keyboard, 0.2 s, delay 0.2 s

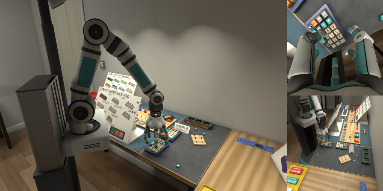R 54 558 825, 0 100 0, -60 0 -80, 81, tips 0 -51 153, 57 -18 154, 28 39 153, -28 38 153, -55 -18 153. Base. Camera 644, -1 34 94, 100 2 0

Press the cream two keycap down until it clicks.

> z77 thumb 0 -1 -1 index 3 -1 -3 little -2 -1 -2
